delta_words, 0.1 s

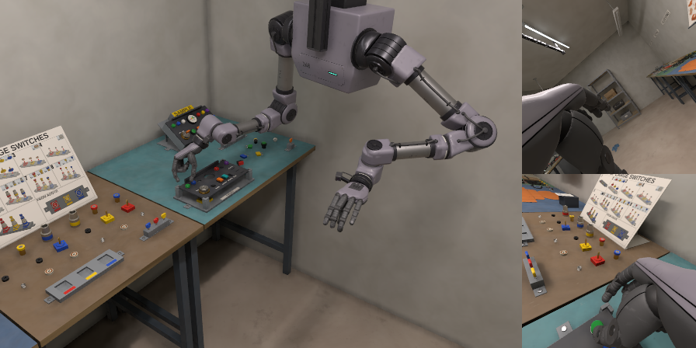R -280 895 1544, 1 91 -41, -100 2 1, 20, tips 15 22 125, 23 70 126, 5 43 74, -11 40 66, -27 38 60. L 211 754 1053, -33 77 -55, 39 64 66, 96, tips 15 12 123, 26 -105 124, 5 -106 125, -16 -106 122, -40 -102 103. Base. Camera 981, 1 49 87, 100 -1 0

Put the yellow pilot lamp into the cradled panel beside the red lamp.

R left 21 up 10 away 9 tipaway 3 ccw 4 tipleft 7 close 1t500500500m500500500r500500500l500500499 L left 1 B500500500
